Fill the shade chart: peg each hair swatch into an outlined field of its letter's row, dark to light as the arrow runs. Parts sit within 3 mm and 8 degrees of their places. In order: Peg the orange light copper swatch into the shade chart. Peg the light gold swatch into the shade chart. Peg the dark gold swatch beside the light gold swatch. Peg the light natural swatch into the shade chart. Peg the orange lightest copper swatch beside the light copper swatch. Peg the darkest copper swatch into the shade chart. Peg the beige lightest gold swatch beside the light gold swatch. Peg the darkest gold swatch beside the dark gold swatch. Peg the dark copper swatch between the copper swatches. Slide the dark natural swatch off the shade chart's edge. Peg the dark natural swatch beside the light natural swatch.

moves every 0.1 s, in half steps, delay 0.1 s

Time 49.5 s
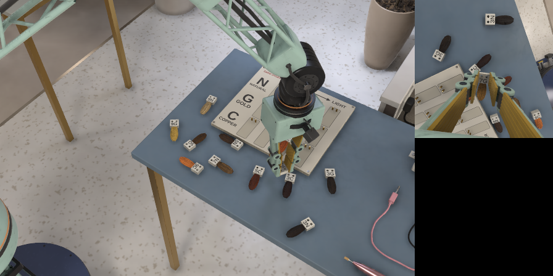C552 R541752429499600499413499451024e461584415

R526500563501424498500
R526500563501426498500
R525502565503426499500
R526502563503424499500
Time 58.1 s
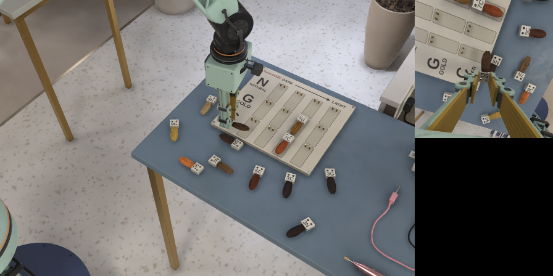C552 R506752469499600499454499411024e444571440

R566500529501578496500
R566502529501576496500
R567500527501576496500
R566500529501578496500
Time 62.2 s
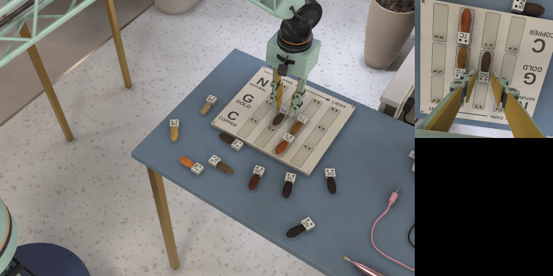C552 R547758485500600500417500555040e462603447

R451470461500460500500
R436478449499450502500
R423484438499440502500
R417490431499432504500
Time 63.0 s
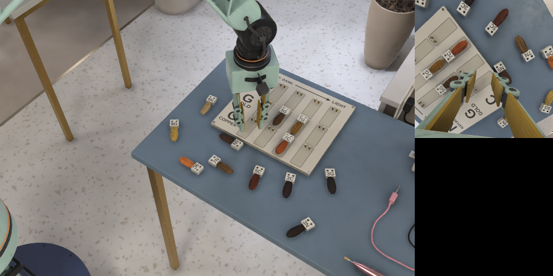C552 R518752462502600501403503478040e449576436

R415504430496432505500
R420508434498436506500
R433514445498446506500
R449524458496458505500
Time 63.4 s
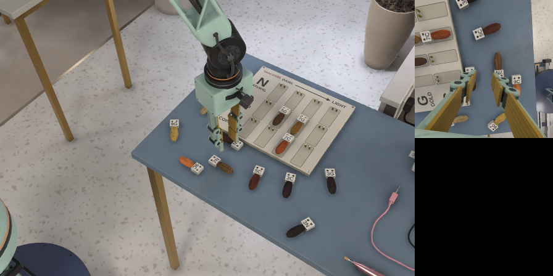C552 R501753448502600501424502435040e445567429

R462532469497470503500
R478540484499482504500
R492540493
R498532499
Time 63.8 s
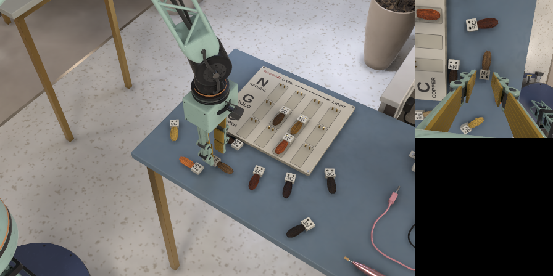C552 R494760443501600501438501422040e446568427

R500522500
R500512500
hold
hold
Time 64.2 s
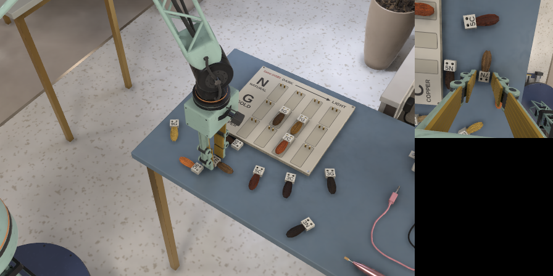C552 R494764443500600500438500422040e449572428

hold
R500500500498500499460
hold
R500500500500500500500
hold
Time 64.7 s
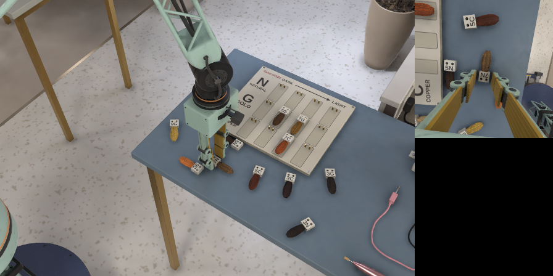C552 R494764443500600499438500422038e449572428

hold
hold
R500494500
R500482500
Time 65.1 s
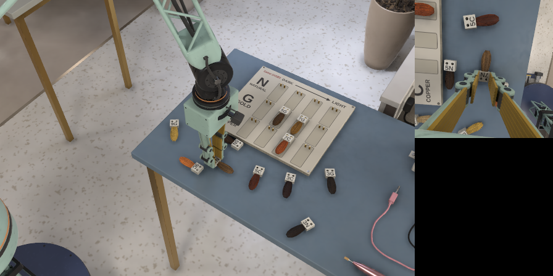C552 R494764443500600500438500422025e449572428

R509470505500504500500
R522460515500512500500
R541462528499522502500
R560466541499532502500
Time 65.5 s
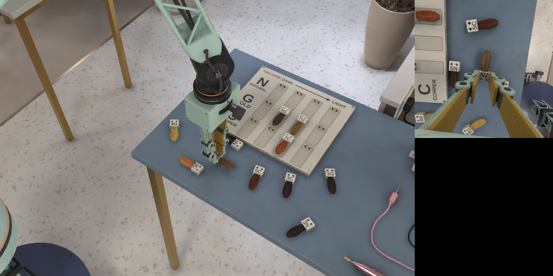C552 R496759444501600500435501424024e446568427

R579474552500542500500
R591482561501550498500
R599492566501554496500
R605498568501556496500
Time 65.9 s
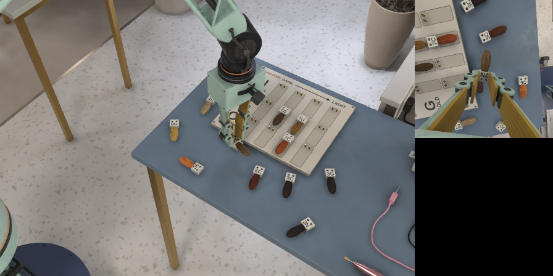C552 R511752454499600499416498446024e448572431

R605502568501556496500
R604504570502556494500
R604504570502556494500
R605504568502556494500
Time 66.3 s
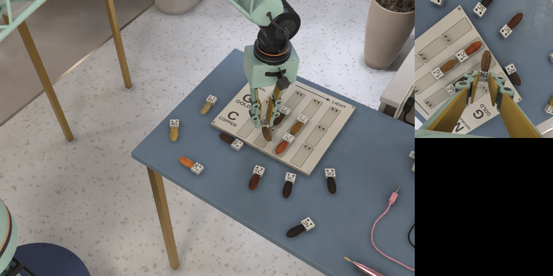C552 R532752468497600498401497484024e455585438

R605504568502558494500
R605508568503556492500
R599510566503552492500
R587512560503548492500
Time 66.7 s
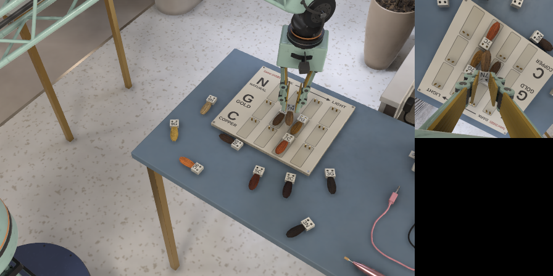C552 R554752482497600499403498525024e464605445

R572512548503540492500
R559512537503530492500
R544512527502522494500
R528510517501514496500
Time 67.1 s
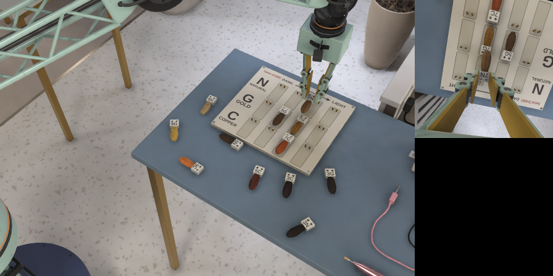C552 R569753492498600499414499552024e469625449

R516506510501508496500
hold
hold
hold
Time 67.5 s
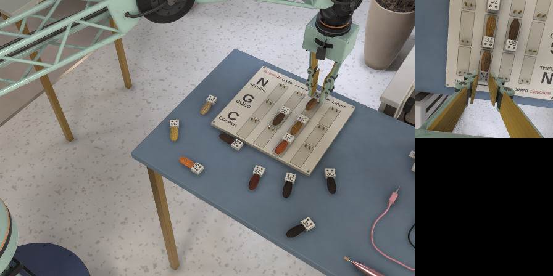C552 R573755495500600499418500558024e471631450

R500508500
R502516501
R502520501
R502518501
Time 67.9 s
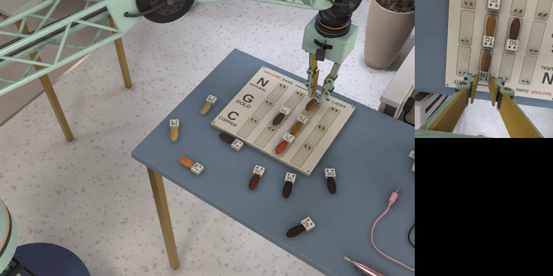C552 R573756495500600500418501558024e471632451

R500514500
R500516500
R500516500
R500516500
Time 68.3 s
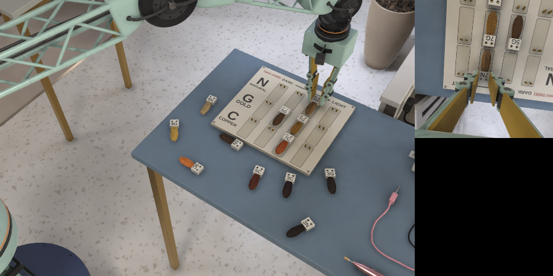C552 R573759495500600500418500558024e471634451

R500510500
hold
hold
R500504500500500500515
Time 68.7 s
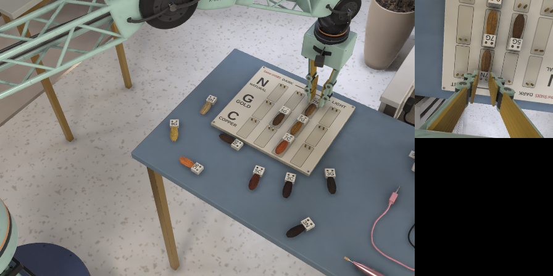C552 R573761495500600500418500558024e472635451

hold
hold
hold
hold
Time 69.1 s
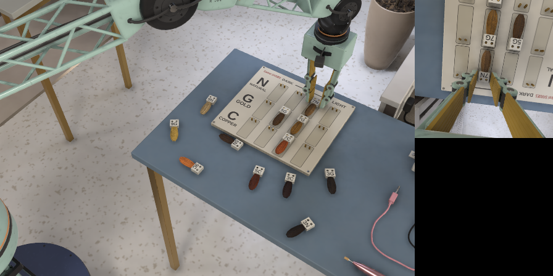C552 R573762495500600499418500558039e472636451

hold
R502492501
R500480500
R497466497503498499500
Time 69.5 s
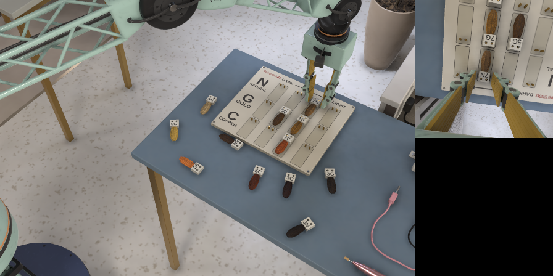C552 R573761495500600500418501558040e472635451

R489456494506496500500
R479456488511492500500
R471460481513490500500
R462468475515488499500
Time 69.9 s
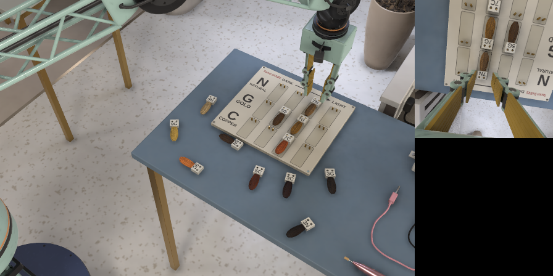C552 R570753494501600505416499554040e470624448

R458478474518486498500
R451486471518486496500
R450492469517486495500
R452496468515486493500
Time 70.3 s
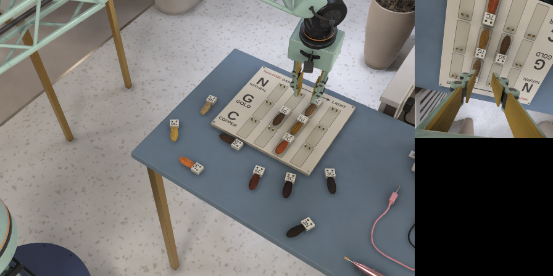C552 R561749488504599517411496546040e465604440

R452500469514486492500
R450498469510488491500
R452500469506488489500
R452500469503488486500
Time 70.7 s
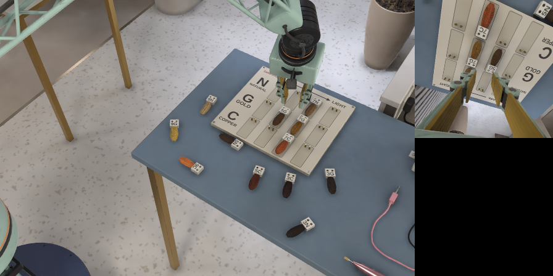C552 R551748482511596526407500537040e460589432

R452500469499488485500
R450498469497488484500
R451498471493488485500
R452500469488486485500
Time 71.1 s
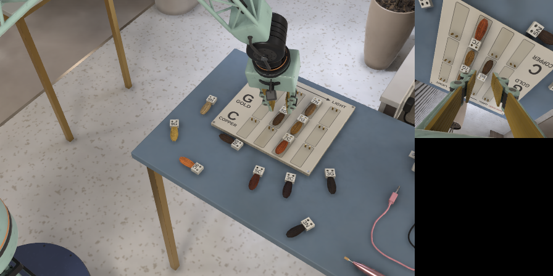C552 R541748475521594527405513529040e454578429

R449500471485486484500
R450500469483486483500
R448502468480486484500
R450504469478486484500
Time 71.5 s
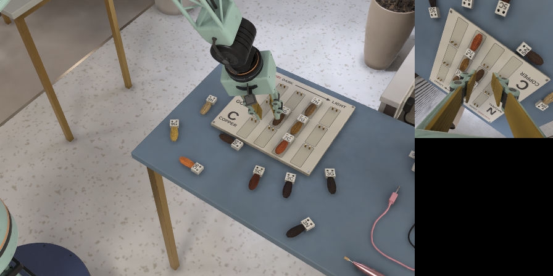C552 R531748469531593521405527518040e447570430

R447506470478486484500
R444506467478486484500
R440510459476484485500
R444510462473484486500
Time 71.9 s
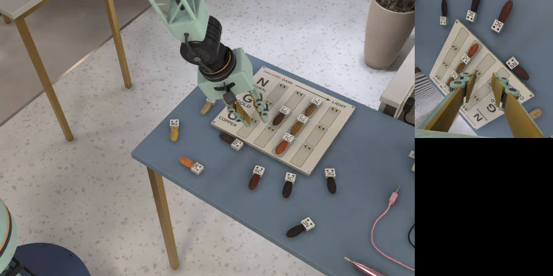C552 R521747463540591511409540503040e441564434

R447506466471484485500
R449504464469484486500
R448504466464482487500
R450504469461482490500
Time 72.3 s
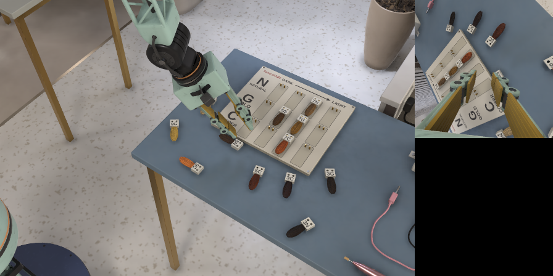C552 R511748456549587500414549483040e436562439

R450504469459482491500
R452502468457482490500
R452502468452482491500
R452502469451484493500
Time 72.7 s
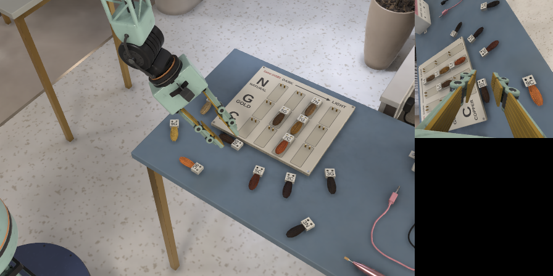C552 R500748449557581486423547457040e433563448

R452502469449484494500
R450502469446484495500
R451504471444484496500
R455512473447486500500
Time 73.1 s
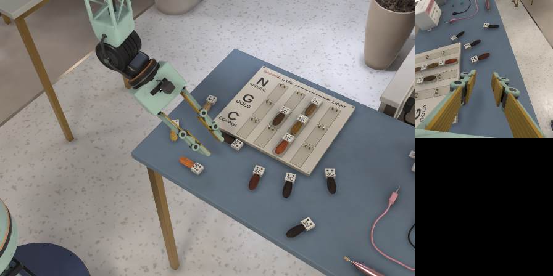C552 R490748442563571468432531433040e430569462

R461522477452490502500
R470534483459494502500
R479546488468496501500
R488554493478498503500
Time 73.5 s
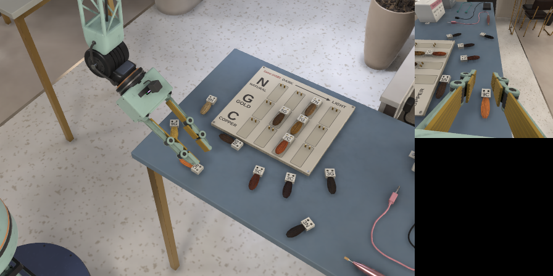C552 R482752438566560454438508422040e429582477

R494554498488500504500
R499544502
R500530500
R500518500499500502500
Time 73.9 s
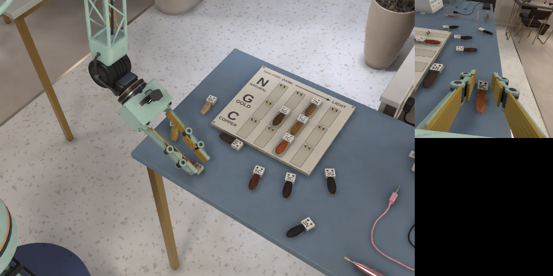C552 R481762437565557450439500421040e432596485

hold
hold
hold
R500502500
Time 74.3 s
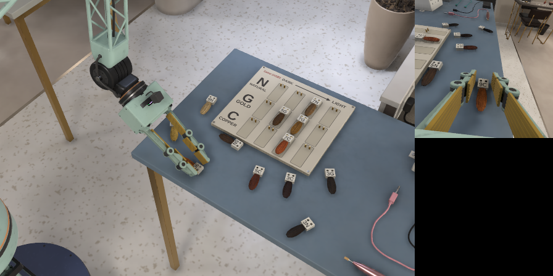C552 R481764437565557449439500421040e433598486

R500504500502500501460
hold
hold
hold
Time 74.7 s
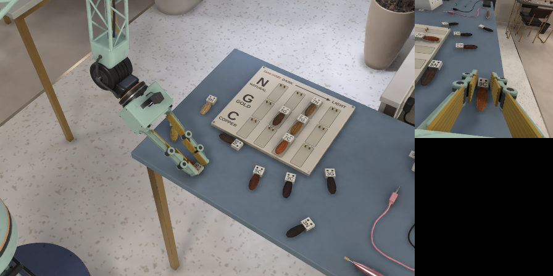C552 R481764437565558450439500421025e434598485

hold
hold
R500498500
R500488500
R502474501
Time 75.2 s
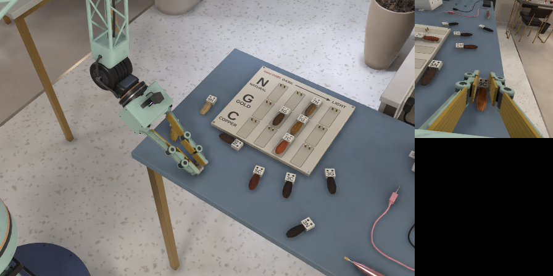C552 R481764437565558450439500421024e433597485

R510464502500494500500
R522460504500488500500
R537462505500478500500
R549468507500472500500
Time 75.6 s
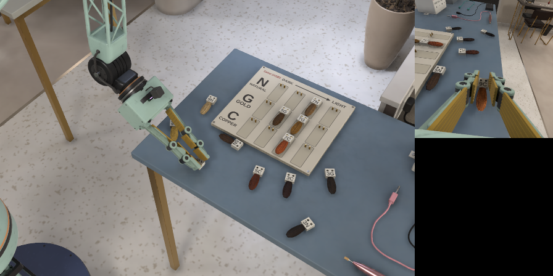C552 R484756438567558454443500418024e432589479

R563478508501464498500
R571486511501458498500
R572494512501454498500
R572498512503452499500
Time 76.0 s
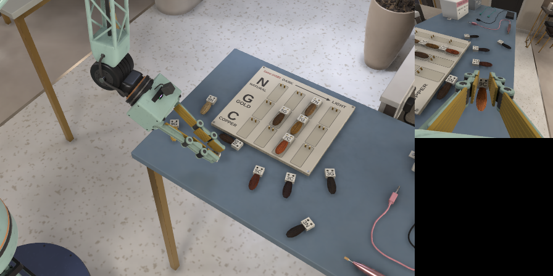C552 R496752439575558468462499408024e437585470

R574502512503452497500
R572502512504452499500
R572502512504452499500
R572500512504452499500
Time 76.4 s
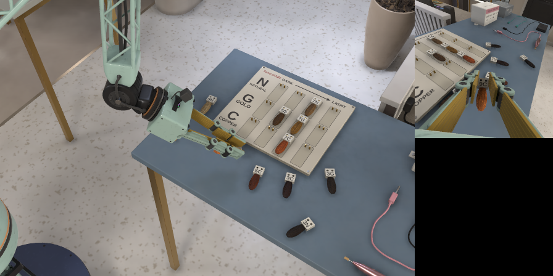C552 R511752442581557492491498400024e449586452

R572500512504450499500
R572502512504450501500
R571500509506450502500
R571500511506450502500
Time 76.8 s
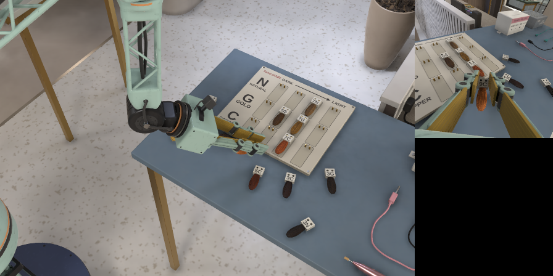C552 R526752444580557516522498402024e458585431

R571500509504450501500
R571500509504450501500
R569502508504452501500
R566504507504454501500
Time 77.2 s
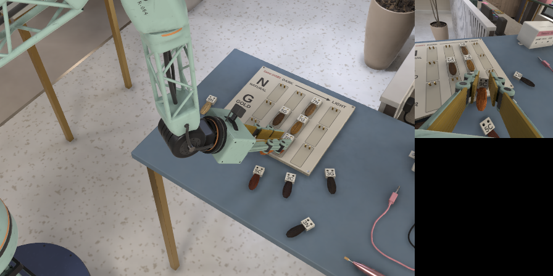C552 R542752447569558544555499416024e465587405

R562506506504458501500
R556508504502464501500
R544510503502470501500
R535510504500478500500
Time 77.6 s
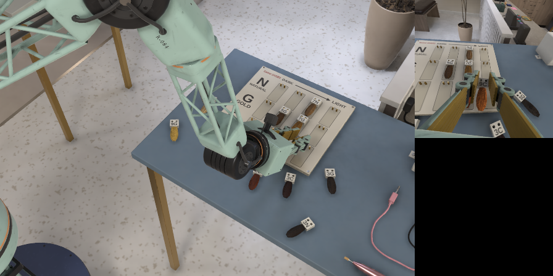C552 R553753449555558560574500433024e469592395

R523508502501486498500
R515506501501492498500
hold
hold
